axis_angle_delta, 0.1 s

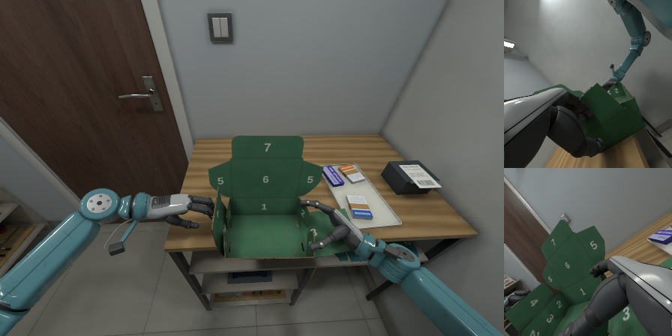R 448 -167 81, 3 100 -7, 100 -3 9, 96, tips 20 -18 120, 21 111 121, 7 112 122. L 457 117 104, 12 -55 -83, -16 81 -56, 44, tips 15 -17 124, 22 -76 125, 4 -76 125. Base. Head -2 42. Camera 166 -3 550, 74 -3 -67, -4 -100 0

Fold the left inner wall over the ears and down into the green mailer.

right position: 0.0 0.0 -0.4; rotation: -0.31 0.95 -0.04 0.3; thumb: -0.5 0.1 0.0; index: 0.0 -0.1 0.0; middle: -0.3 0.0 0.0
left position: 0.3 -1.2 0.1; rotation: 0.05 0.05 -1.00 7.3; gripper: 4.4; thumb: 0.0 0.0 0.0; index: 0.0 0.0 0.0; middle: 0.0 -0.1 0.0
base: 0.0 0.0 0.0
